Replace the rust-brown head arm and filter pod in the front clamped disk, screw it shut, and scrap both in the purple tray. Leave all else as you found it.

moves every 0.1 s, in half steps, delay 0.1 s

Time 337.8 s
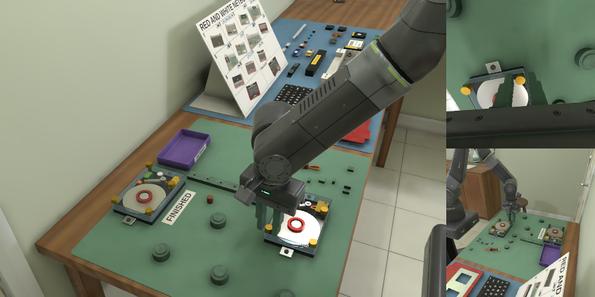C536 R520644380500600500410500544021e568510358

R502500500500378500500
R502498500500378500500
R502498500500380500500
R502498500500380500500
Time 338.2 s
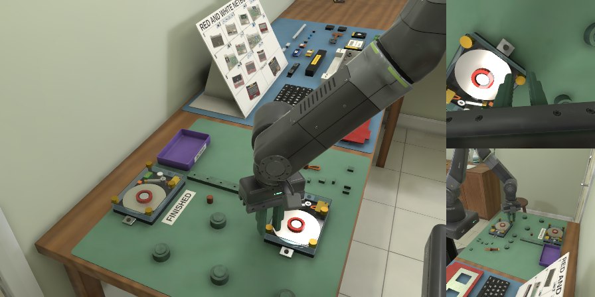C536 R520644380500600500410500457021e568510358

R502500500500378500500
R502500500500378500500
R502498500500380500500
R502498500500380500500
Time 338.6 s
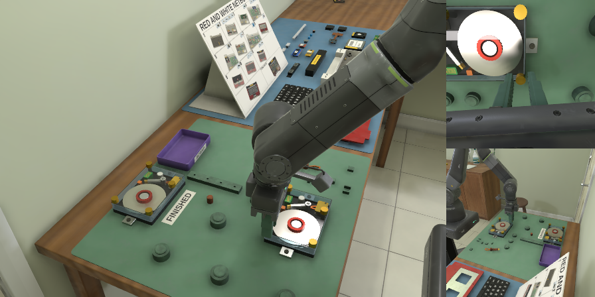C536 R520644380500600500487500401021e568510358

R500498500500378500500
R500500500500378500500
R502500500500378500500
R502498500500378500500
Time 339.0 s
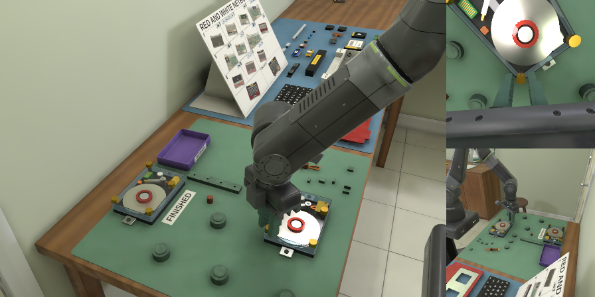C536 R519644380500600500569500428021e568510358

R502498500500380500500
R502498500500380502500
R502500500500378502500
R502498500500378500500
